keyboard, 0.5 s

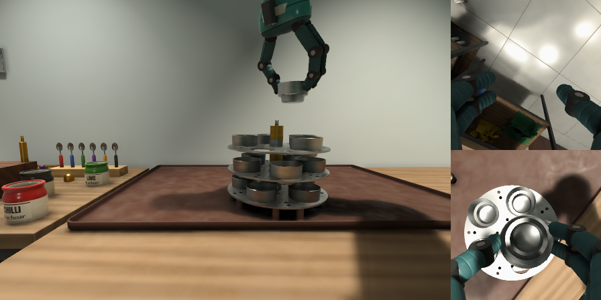R 126 -79 394, 26 94 23, 66 0 -75, 48, tips 0 -33 145, 12 31 146, -12 32 146. L -509 -17 -97, 0 100 0, -85 0 -53, 66, tips 0 42 145, 12 -41 147, -12 -40 147. Base. Head -46 7. Camera 160, 0 12 99, 100 0 0

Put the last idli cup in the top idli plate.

R> a21 f10 s12 x15
